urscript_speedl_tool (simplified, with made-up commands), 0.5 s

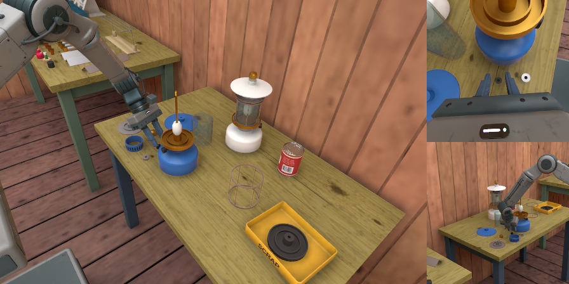R -158 625 766, 46 84 -28, -51 -1 -86, 31. Base. Camera 661, 3 63 78, 100 -5 0

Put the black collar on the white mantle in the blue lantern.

speedl(in_tool([-0.016, 0.000, 0.023, 0.00, 0.00, 0.00]), a=5)
rq_move(182)
set_base([0.000, 0.000, 0.000])
